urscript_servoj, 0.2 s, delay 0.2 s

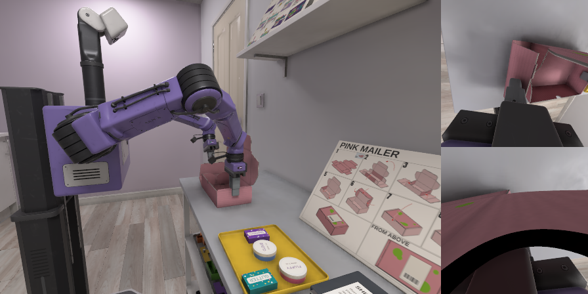R joints 117 21 50 94 -43 -72 76, 514 -94 56, 0 0 -100, 1 -100 0, 9. L joints 119 53 53 102 -38 -71 54, 510 200 95, 1 -36 -93, 1 -93 36, 0. Torso joints 645. Base. Camera 212 -817 362, 32 93 -16, 95 -32 0
servoj([2.0486, 0.3711, 0.8669, 1.6372, -0.7533, -1.2638, 1.3300]) # right
rq_move(231) # right
servoj([2.0705, 0.9291, 0.9189, 1.7775, -0.6700, -1.2434, 0.9461]) # left
rq_move(255) # left
set_torso([0.645])
set_base([0.000, 0.000, 0.0000])

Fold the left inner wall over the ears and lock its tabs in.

servoj([2.0351, 0.3683, 0.8629, 1.6309, -0.7595, -1.2552, 1.3257]) # right
rq_move(255) # right
servoj([2.1092, 0.8257, 0.9074, 1.7706, -0.6713, -1.2675, 1.0464]) # left
rq_move(254) # left
set_base([0.000, 0.000, -0.0003])
